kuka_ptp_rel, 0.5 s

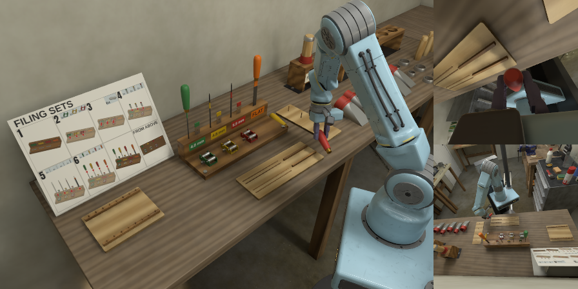R joints 13 34 -42 125 18 60 -44, 323 -239 77, -12 26 -96, -78 -62 -7, 25. Torso joints 478. Camera 260 765 819, 31 -71 -63, -92 -39 -1

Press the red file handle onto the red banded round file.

PTP_REL {A1 -6.88, A2 -9.31, A3 1.13, A4 -2.06, A5 6.55, A6 -10.13, A7 0.44}
GRIP(0.0)
